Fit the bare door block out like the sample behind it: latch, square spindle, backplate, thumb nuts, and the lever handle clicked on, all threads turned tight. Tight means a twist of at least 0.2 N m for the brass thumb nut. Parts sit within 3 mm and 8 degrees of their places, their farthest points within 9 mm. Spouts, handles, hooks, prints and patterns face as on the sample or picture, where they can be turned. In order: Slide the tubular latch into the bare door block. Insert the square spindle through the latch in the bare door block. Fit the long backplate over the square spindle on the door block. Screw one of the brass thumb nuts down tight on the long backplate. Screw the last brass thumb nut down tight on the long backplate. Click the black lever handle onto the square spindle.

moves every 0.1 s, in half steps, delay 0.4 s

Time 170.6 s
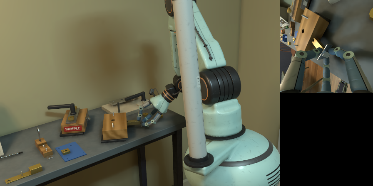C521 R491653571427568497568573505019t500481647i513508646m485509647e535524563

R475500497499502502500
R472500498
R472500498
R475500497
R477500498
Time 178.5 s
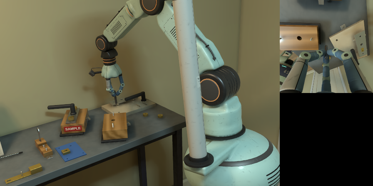C521 R459626595505600506542493590005t500490645i510505646m490505646e513520542

R495502449498474495500
R495500467499484497500
R498500486499494497500
R500500496
hold
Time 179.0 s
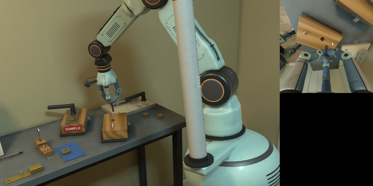C521 R457626570509599511499490599005t500490645i510505646m490505646e513513530

hold
R500514500
R500528500501502503500
R500540500501504503500
R502542501501504503500
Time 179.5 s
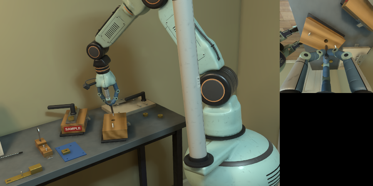C521 R457627567510599511494490599005t500490645i510505646m490505646e513513528

R500540500
R500530500
R500516500
hold
hold
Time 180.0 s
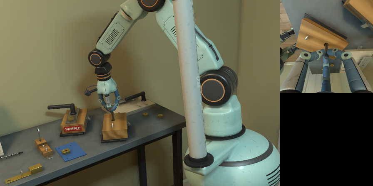C521 R457635567508599511496489599005t500490645i510505646m490505646e510515530

hold
R500502500
R500504500
R500504500
R500504500
R500506500499500502500
